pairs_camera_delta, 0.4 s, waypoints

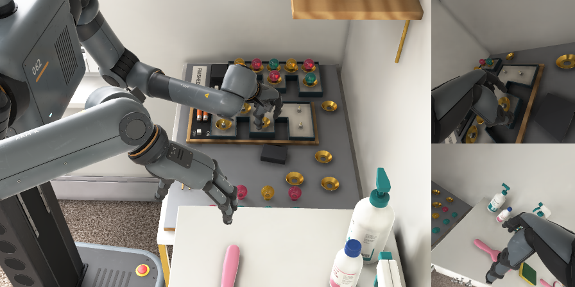R -35 91 870, 1 70 71, 99 10 -11, 96, tips 17 -13 122, 29 106 123, 6 107 125, -18 107 121. L 141 -69 1449, 2 69 72, -64 56 -52, 29, tips 17 -15 124, 26 -78 125, 6 -44 75, -13 -40 66. Camera 1850, -3 -70 -72

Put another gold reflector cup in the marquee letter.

R: position x=+0 y=+0 z=+0 thumb thumb_x=+0 thumb_y=+0 thumb_z=+0 index index_x=+0 index_y=+0 index_z=+0 middle middle_x=+0 middle_y=+0 middle_z=+0 ring ring_x=+0 ring_y=+0 ring_z=+0 | L: position x=+38 y=+65 z=-70 rotation rx=+0.3 ry=+18.4 rz=+18.6 grip=+1 thumb thumb_x=+0 thumb_y=+0 thumb_z=+0 index index_x=+0 index_y=+0 index_z=+0 middle middle_x=+0 middle_y=+0 middle_z=+0 ring ring_x=+0 ring_y=+0 ring_z=+0
